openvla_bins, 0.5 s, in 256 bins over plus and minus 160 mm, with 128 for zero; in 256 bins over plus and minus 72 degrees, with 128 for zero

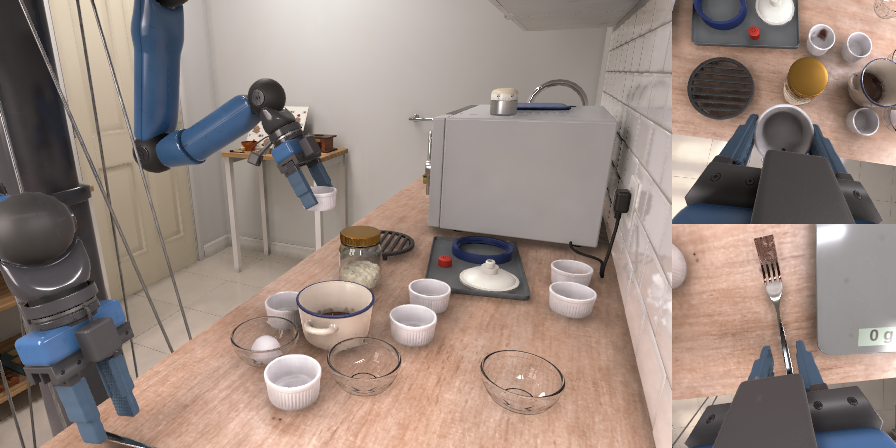R -253 216 511, 26 95 20, -40 29 -87, 34. L -34 -56 929, 47 88 5, -44 28 -85, 71. Base. Camera 391, -2 -95 -31

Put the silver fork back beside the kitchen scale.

140 48 113 124 135 121 92 128 128 128 128 128 128 166 128 128 128
